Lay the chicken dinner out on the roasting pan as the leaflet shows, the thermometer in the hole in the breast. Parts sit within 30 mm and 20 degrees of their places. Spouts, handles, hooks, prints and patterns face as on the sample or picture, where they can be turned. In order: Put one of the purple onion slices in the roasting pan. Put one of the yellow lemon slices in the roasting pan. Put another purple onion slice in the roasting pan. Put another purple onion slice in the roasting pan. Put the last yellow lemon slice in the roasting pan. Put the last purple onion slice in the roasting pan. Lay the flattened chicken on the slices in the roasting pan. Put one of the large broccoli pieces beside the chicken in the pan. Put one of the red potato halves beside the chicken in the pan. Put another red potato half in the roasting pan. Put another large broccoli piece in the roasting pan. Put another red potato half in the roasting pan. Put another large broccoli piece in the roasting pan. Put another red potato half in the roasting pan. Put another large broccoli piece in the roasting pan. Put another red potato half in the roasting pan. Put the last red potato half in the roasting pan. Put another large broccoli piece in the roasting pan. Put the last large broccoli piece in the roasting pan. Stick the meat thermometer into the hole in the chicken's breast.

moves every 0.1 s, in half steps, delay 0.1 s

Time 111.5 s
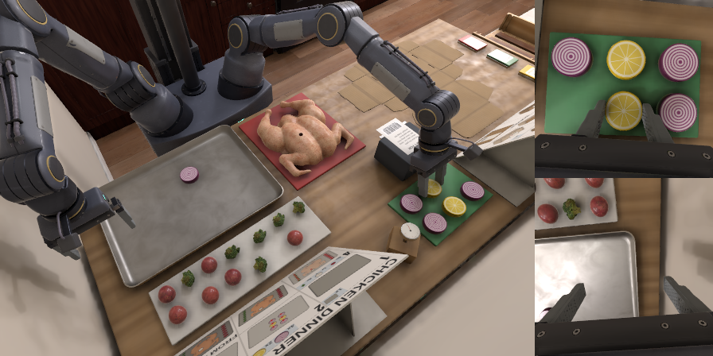C555 R401649316500600500417500444110e377567387 L592680360519594472417500444050e533606436

L466420501
L441418501
L418436503500500500497
L403458500
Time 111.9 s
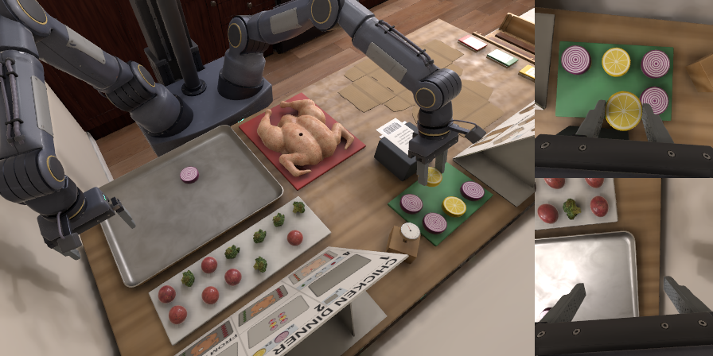C555 R401649316500600500417500444110e377567387 L585665360519594472417500444050e528595439

L396476498
L390490500
L390498500
L394504501
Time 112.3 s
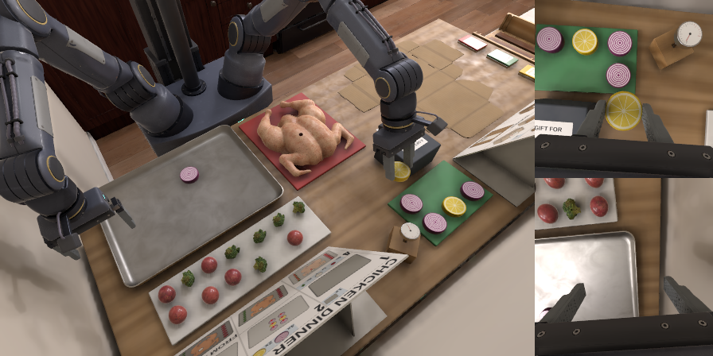C555 R401649316500600500417500444110e377567387 L563659359519594472417500444050e517581443

L394504499
L392504500
L388504501
L390504500
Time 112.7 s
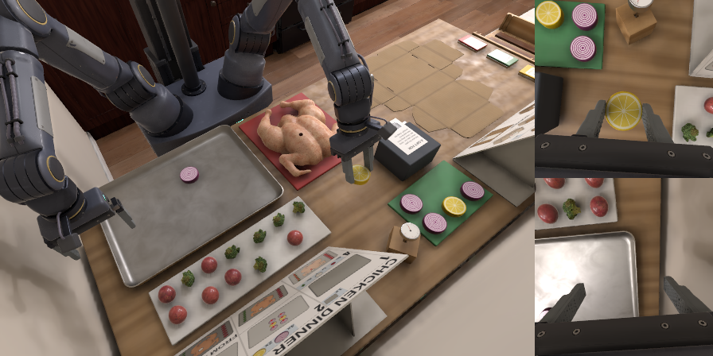C555 R401649316500600500417500444110e377567387 L539660358519594472417500444050e507574444

L392504500
L392506500
L392506501
L391506502
